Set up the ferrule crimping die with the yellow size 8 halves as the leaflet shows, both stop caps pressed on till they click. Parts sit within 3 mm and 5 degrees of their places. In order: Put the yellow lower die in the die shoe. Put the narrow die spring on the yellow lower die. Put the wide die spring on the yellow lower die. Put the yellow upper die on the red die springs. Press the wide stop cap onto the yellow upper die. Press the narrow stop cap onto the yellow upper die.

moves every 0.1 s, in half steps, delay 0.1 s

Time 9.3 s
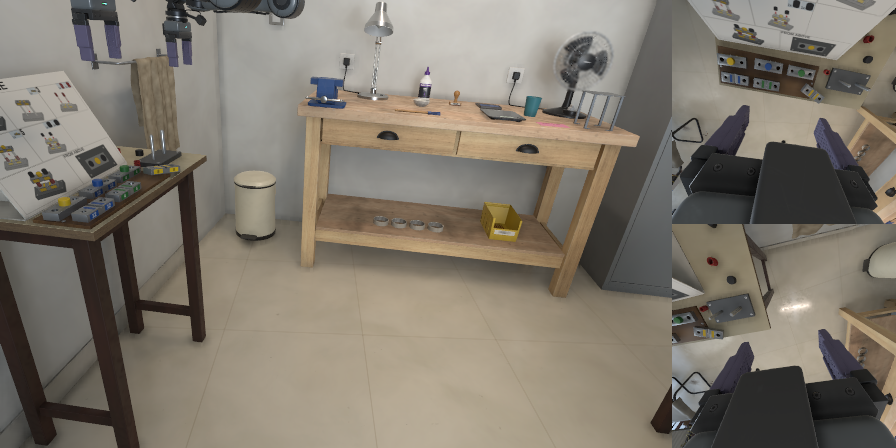C525 R370541629500600500512500599094e459487611 L360530521500600500512500599094e445487492

hold
L509504495
L525508486
L546516477
L562524468
L573528462
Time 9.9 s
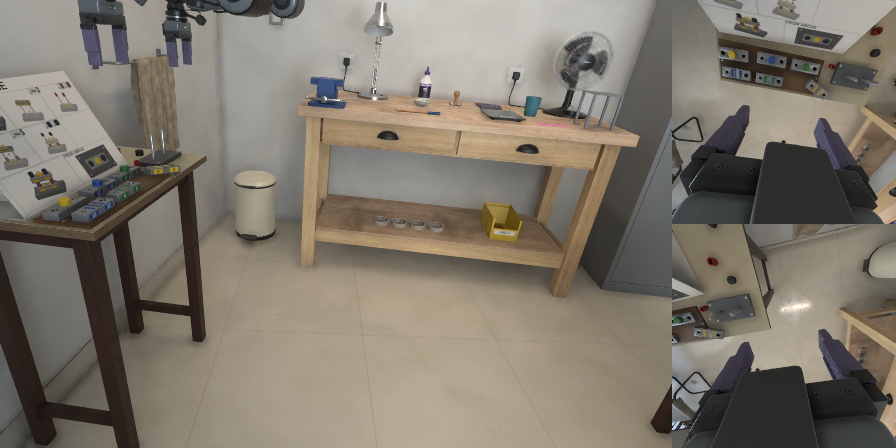C525 R370541629500600500512500599094e459487611 L367532517500600500512500599094e451489490

L577528458
L580530458
L580530458
L576528459
L570526464
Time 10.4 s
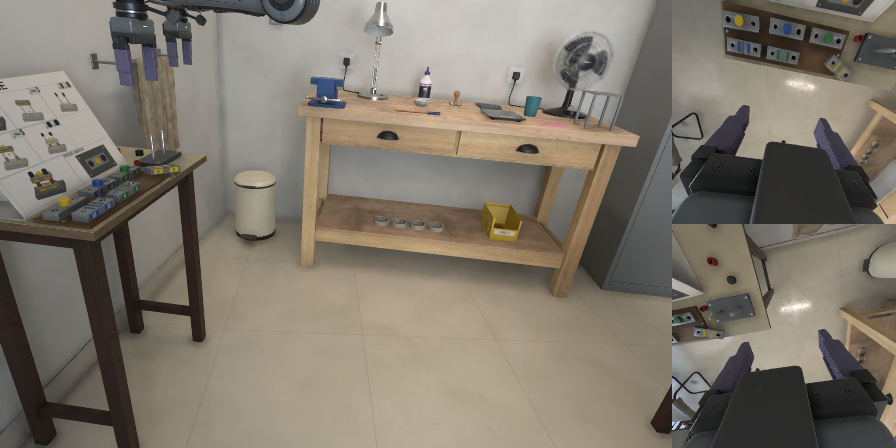C525 R370541629500600500512500599094e459487611 L389541506500600500512500599094e474491483

L558522469
L543516476
L524508488
hold
L500500500
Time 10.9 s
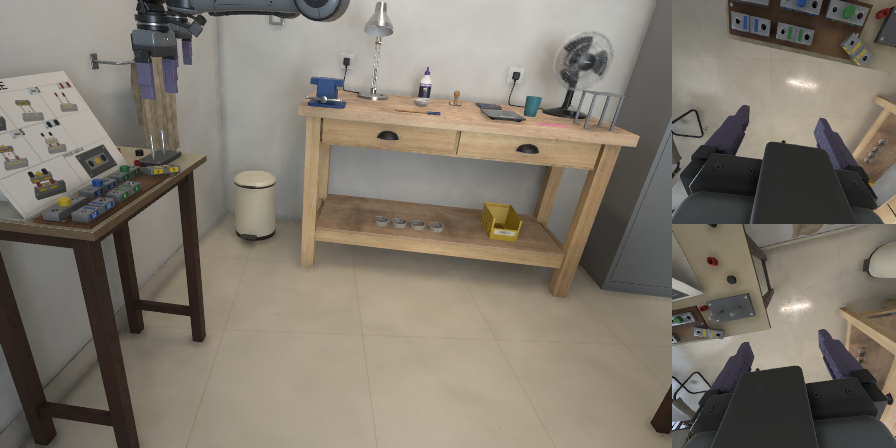C525 R370541629500600500512500599094e459487611 L401545499500600500512500599094e489489480

hold
hold
B502500497
B508501489
B516503477
B524504466
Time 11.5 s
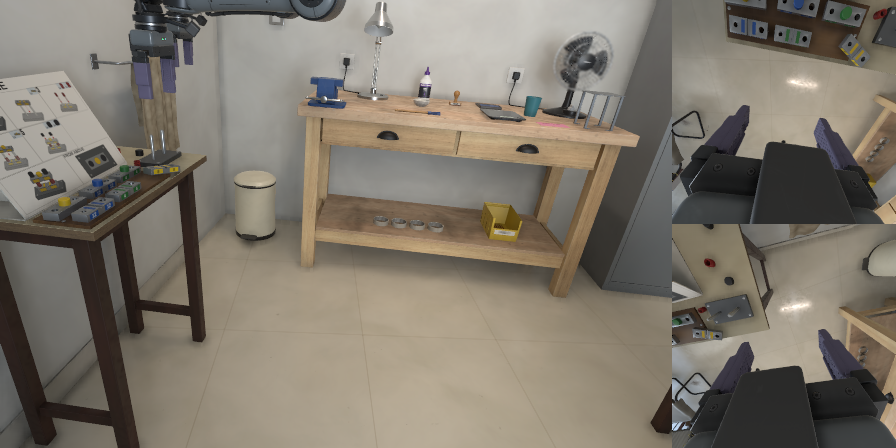C525 R370541632500600500514500599094e458487612 L398545501500600500514500599094e487489480

B531505456
B537506447
B542506439
B546506432
B549507428
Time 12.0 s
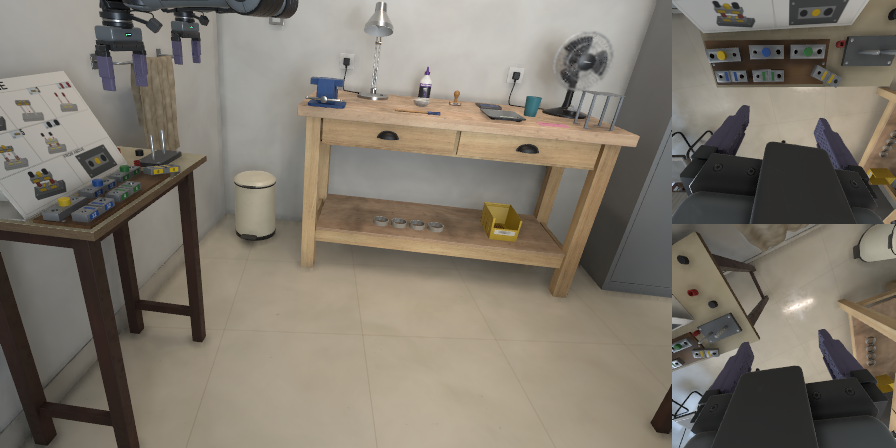C525 R370541656500600500536500593094e452487617 L367545523500600500536500593094e448489482

B552507425
L500500500 B553507424
B553506424
B551506426
B548506431
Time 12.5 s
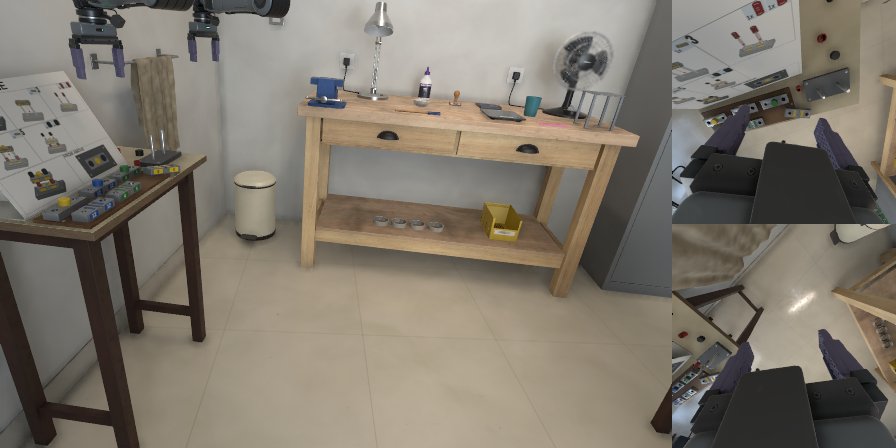C525 R377541685500600500559500581094e446487624 L339545556500600500559500581094e411489494

B544506436
B539506443
B534505451
B527504460
B520504471
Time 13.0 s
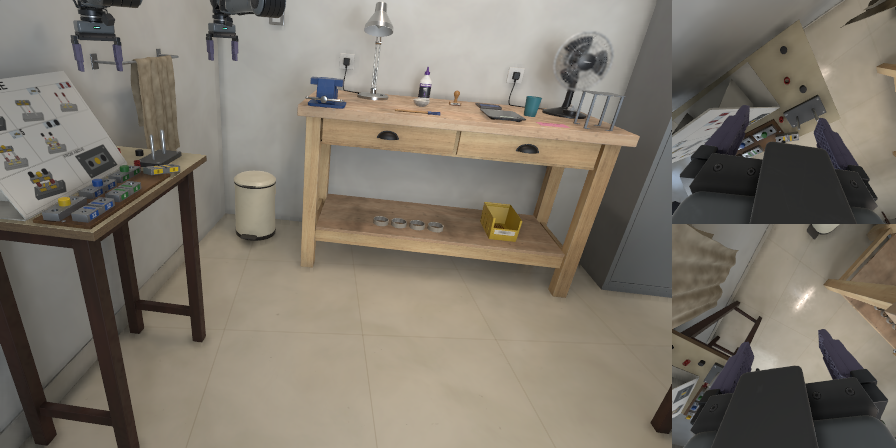C525 R389541708500600500576500564094e442487634 L323545592500600500576500564094e374489517

B512503482
hold
hold
hold
hold
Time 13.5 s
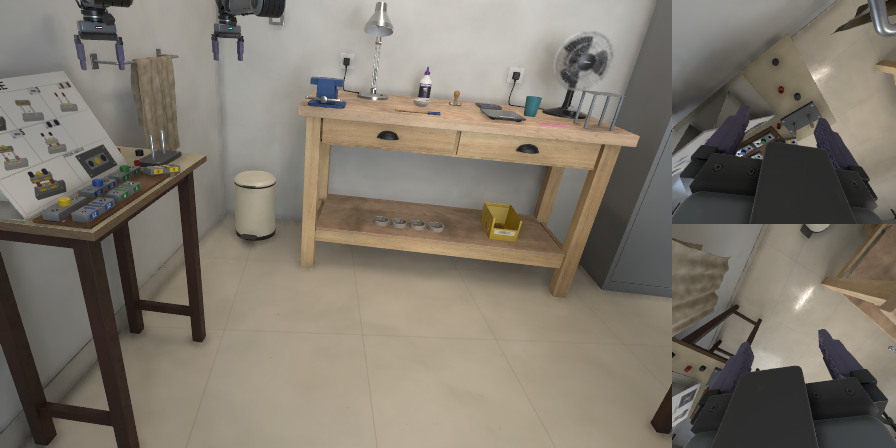C525 R391541710500600500578500562094e442487635 L321545596500600500578500562094e370489520

hold
hold
L518502487500500500460
L535506473500496500500
L553518457501484502500
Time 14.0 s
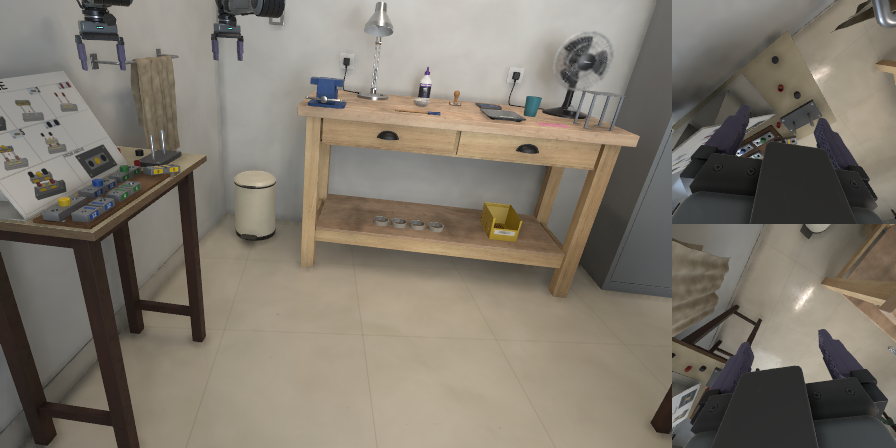C525 R391541710500600500578500562094e442487635 L325545594500600500578500563094e372488516

L562528450500470503500
L567536449500450503500
L565542450501436504500
L563546451501430504500
L559548452500428506500
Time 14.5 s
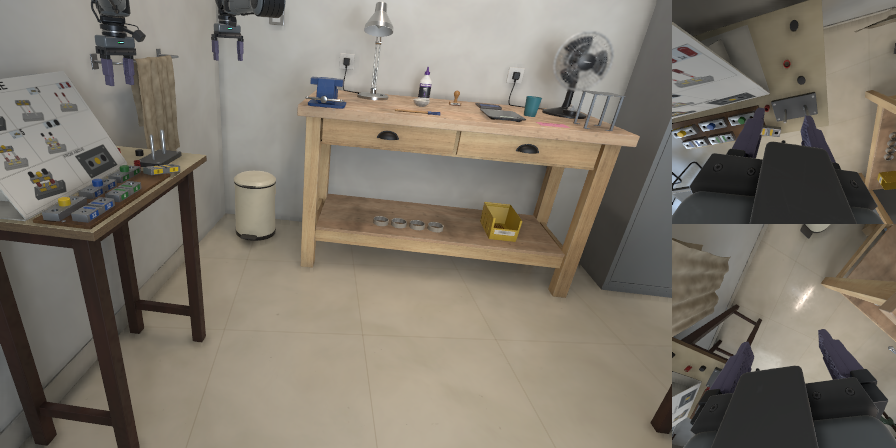C525 R391541710500600500578500562094e442487635 L341555581497600500545502589054e371481499

L557552456500428506500
L556554455498428504500
L559556455495428504500
L556556458497428505500
L552558459497428505500
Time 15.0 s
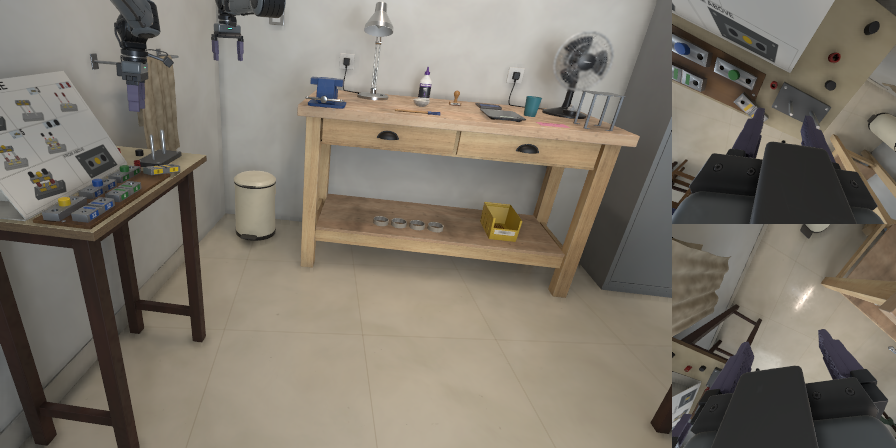C525 R391541710500600500578500562094e442487635 L357570568494600494476504597054e375478494

L553562457495430504500
L552566459494430502500
L550568460496434501500
L547570465496450501500e537496534
L542570469497466500500e504506520
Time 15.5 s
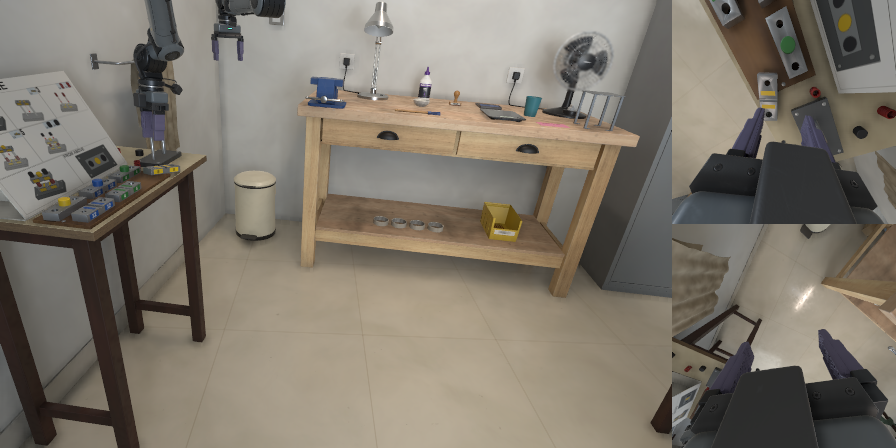C525 R391541710500600500578500562094e442487635 L372590556498599486419507559054e400474507

L524556479500482500500e495510515
L515540490e487510509
L506522498e487508503
hold
L500500500500500500500
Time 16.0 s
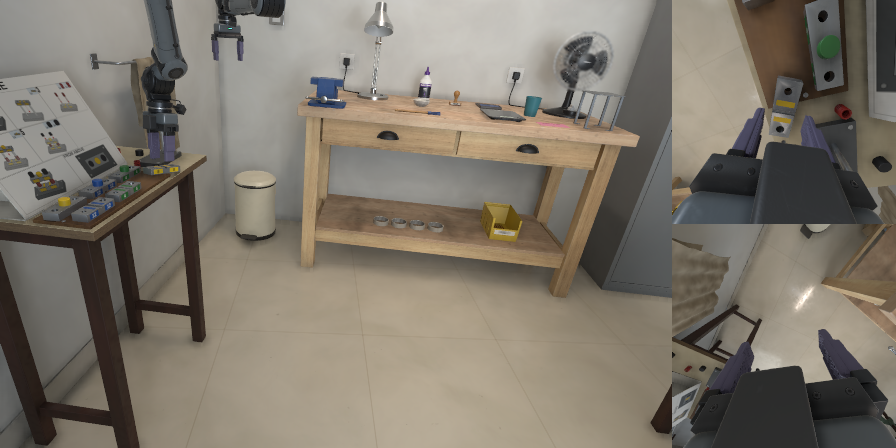C525 R391541710500600500578500562094e442487635 L376600553499599486415507552054e398476509

hold
L500502500
L500518497
L498534494
L498538494
L500532494
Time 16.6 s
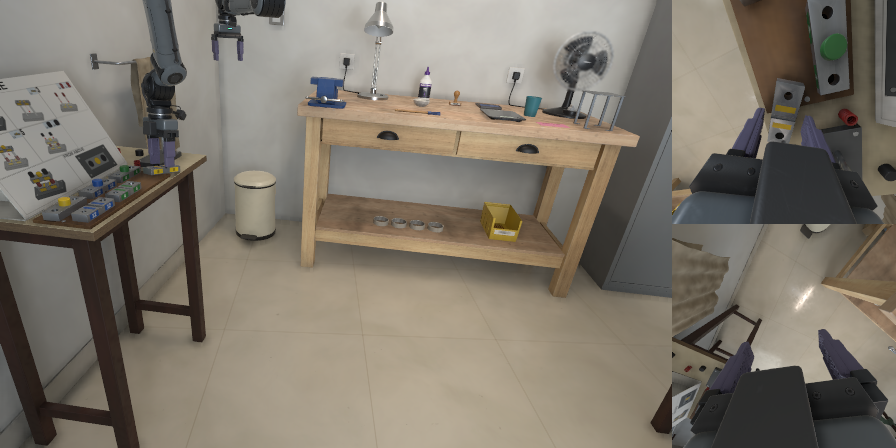C525 R391541710500600500578500562094e442487635 L376606551499599486415507552054e396478512

L500518497
hold
hold
L500500500500502500460
L500500500500502500460
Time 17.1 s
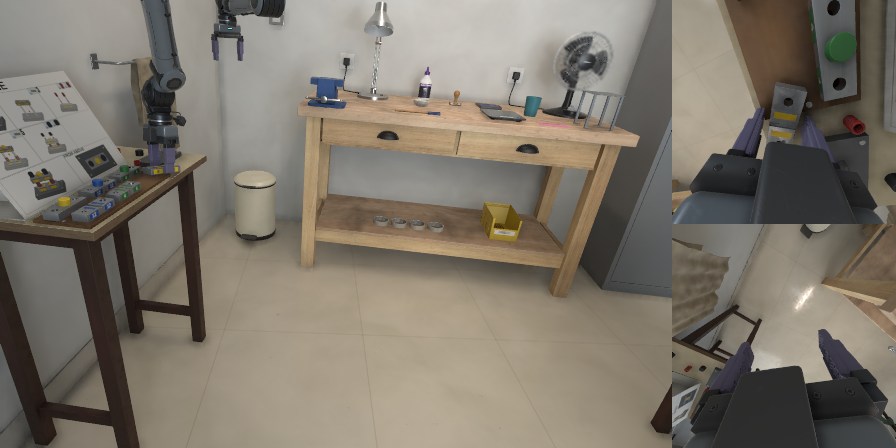C525 R391541710500600500578500562094e442487635 L376608551499599486415507553054e396479513

L500500500500500500460
hold
L500500500500500500462
L500500500
L500496500
L500480503501498502500
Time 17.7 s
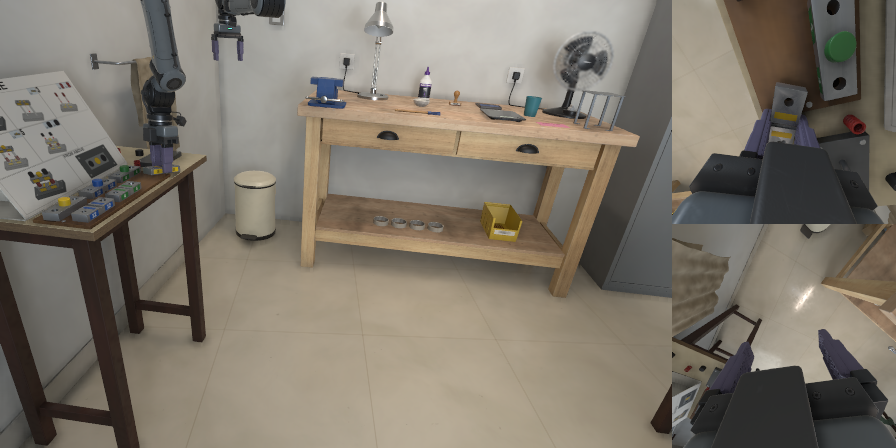C525 R391541710500600500578500562094e442487635 L376608551499599486415507553036e396479513

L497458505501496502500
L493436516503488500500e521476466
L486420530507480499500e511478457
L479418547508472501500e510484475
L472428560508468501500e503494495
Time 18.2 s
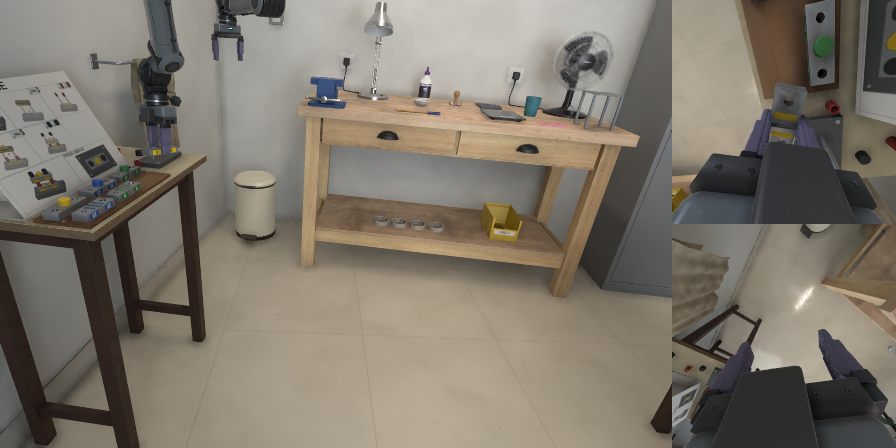C525 R391541710500600500578500562094e442487635 L373590557500600490408504540036e400474505

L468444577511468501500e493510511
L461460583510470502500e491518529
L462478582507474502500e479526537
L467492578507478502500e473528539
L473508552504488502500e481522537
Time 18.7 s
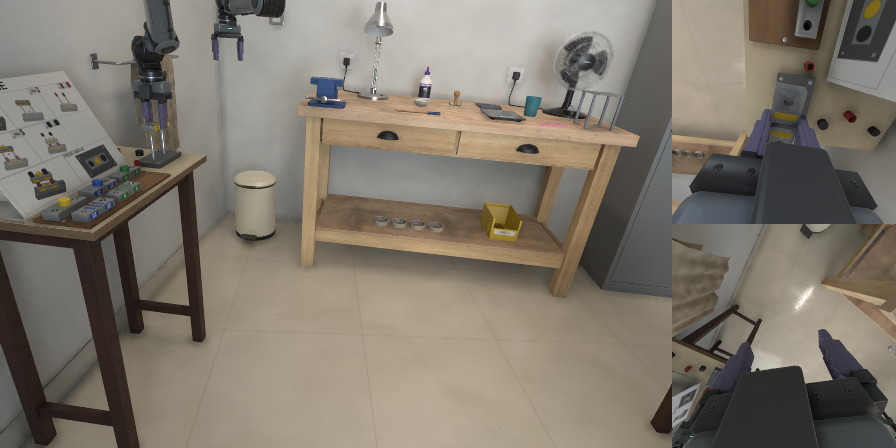C525 R391541710500600500578500562094e442487635 L365581577501600498401501516036e397477511

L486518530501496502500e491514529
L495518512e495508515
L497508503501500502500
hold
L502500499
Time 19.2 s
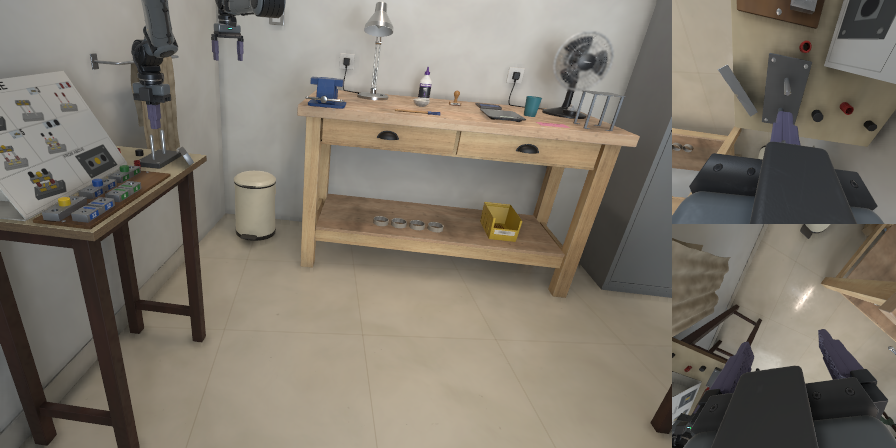C525 R391541710500600500578500562094e442487635 L362584583500600500401500512000e394481517

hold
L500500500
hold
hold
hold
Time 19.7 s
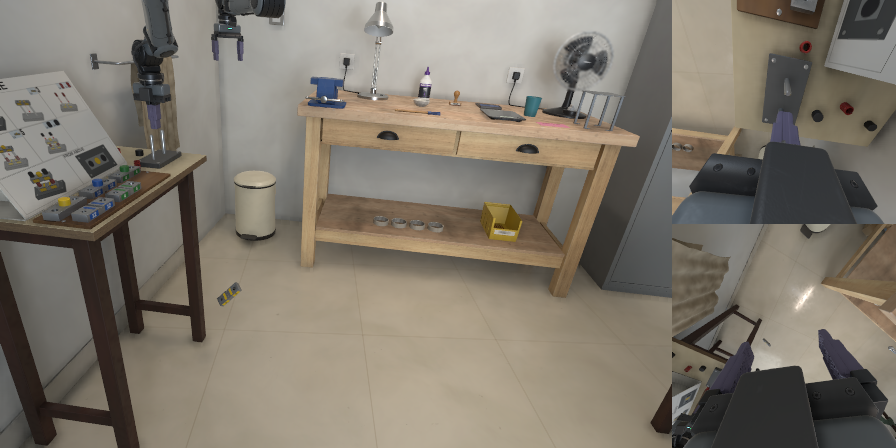C525 R391541710500600500578500562094e442487635 L362584583500600500401500512000e395481517

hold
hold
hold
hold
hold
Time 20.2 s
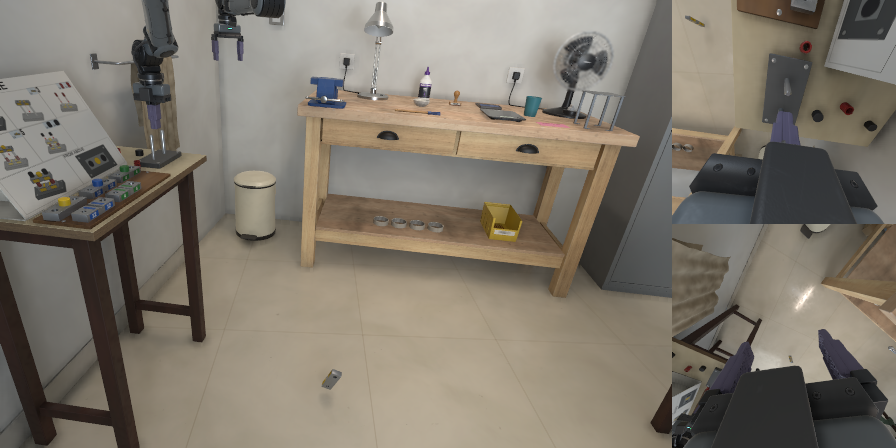C525 R391541710500600500578500562094e442487635 L362584583500600500401500512000e395481517

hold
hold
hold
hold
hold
